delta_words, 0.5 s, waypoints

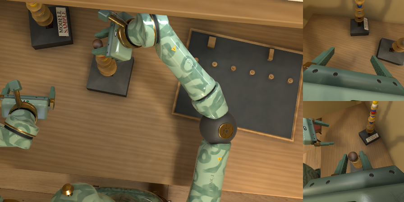R -141 843 321, -69 72 10, 14 0 99, 36. L -349 936 216, -17 73 66, 97 24 -1, 110. Base. Camera 1154, 0 98 19, 100 0 0

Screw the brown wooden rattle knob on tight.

R left 1 near 1 cw 18 close 16 L right 0 B500500500
